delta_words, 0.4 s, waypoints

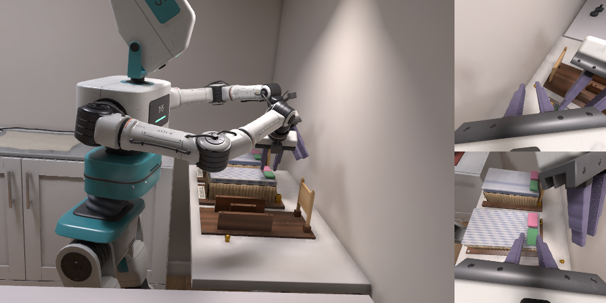R 186 420 1361, 0 82 57, 100 -1 2, 32. L 298 376 1382, 47 75 -47, -71 0 -70, 28. Base. Camera 1473, 3 27 96, 100 -10 0

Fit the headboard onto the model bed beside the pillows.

R left 35 down 7 near 73 tipaway 5 cw 23 tipright 1 L left 2 down 10 near 81 tipaway 9 cw 20 tipleft 6 B500500500
